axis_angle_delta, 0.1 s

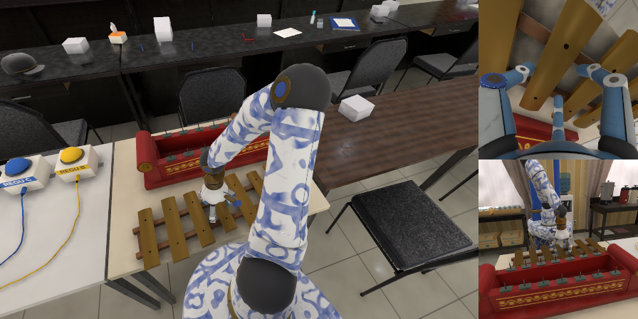R 374 -62 39, 1 5 -100, 18 98 5, 72, tips 0 -49 147, 36 20 147, -36 21 147. Base. Camera 3 105 754, 53 -39 -75, -59 -81 0

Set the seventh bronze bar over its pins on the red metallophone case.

position: 0.0 0.0 0.0; gripper: 6.6; thumb: 0.0 0.0 0.0; index: -0.5 -0.2 0.0; middle: 0.4 -0.3 0.0
base: 0.0 0.0 0.0
